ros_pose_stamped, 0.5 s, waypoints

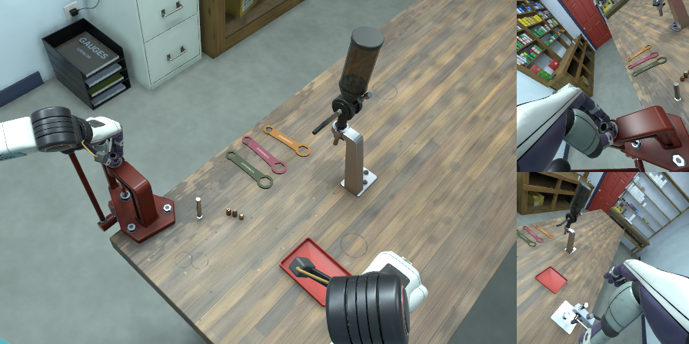R 519 -233 437, 0 0 -100, 100 0 0, 93, tips 15 -10 122, 21 103 119, 4 105 123, -13 105 119, -28 101 98. L 500 398 200, 0 0 -100, -95 -32 1, 17, tips 16 -32 121, 22 -64 123, 3 -65 123, -12 -57 120, -27 -59 108. Camera 205 -257 1085, 46 36 -81, 68 -73 6
right_pose: {position: {x: 0.5195, y: -0.2331, z: 0.4371}, orientation: {x: -0.707, y: -0.707, z: 0.000, w: 0.001}}
right_gripper: {position: 0.0931}
right_thumb: {thumb_x: 0.0148, thumb_y: -0.0097, thumb_z: 0.1220}
right_index: {index_x: 0.0213, index_y: 0.1034, index_z: 0.1191}
right_middle: {middle_x: 0.0039, middle_y: 0.1051, middle_z: 0.1229}
right_ring: {ring_x: -0.0126, ring_y: 0.1054, ring_z: 0.1195}
right_little: {little_x: -0.0284, little_y: 0.1015, little_z: 0.0984}
left_pose: {position: {x: 0.4997, y: 0.3983, z: 0.1999}, orientation: {x: 0.813, y: -0.582, z: -0.001, w: 0.003}}
left_gripper: {position: 0.0173}
left_thumb: {thumb_x: 0.0164, thumb_y: -0.0319, thumb_z: 0.1213}
left_index: {index_x: 0.0218, index_y: -0.0636, index_z: 0.1230}
left_middle: {middle_x: 0.0034, middle_y: -0.0648, middle_z: 0.1230}
left_ring: {ring_x: -0.0123, ring_y: -0.0573, ring_z: 0.1198}
left_little: {little_x: -0.0272, little_y: -0.0594, little_z: 0.1078}

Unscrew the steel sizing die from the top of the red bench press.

right_pose: {position: {x: 0.5195, y: -0.2327, z: 0.4370}, orientation: {x: -0.707, y: -0.707, z: 0.000, w: 0.001}}
left_pose: {position: {x: 0.5019, y: 0.4021, z: 0.2004}, orientation: {x: 0.997, y: -0.071, z: -0.002, w: 0.000}}
left_gripper: {position: 0.0039}
left_thumb: {thumb_x: 0.0144, thumb_y: -0.0408, thumb_z: 0.1187}
left_index: {index_x: 0.0209, index_y: -0.0555, index_z: 0.1209}
left_middle: {middle_x: 0.0040, middle_y: -0.0605, middle_z: 0.1211}
left_ring: {ring_x: -0.0123, ring_y: -0.0572, ring_z: 0.1198}
left_little: {little_x: -0.0272, little_y: -0.0593, little_z: 0.1078}
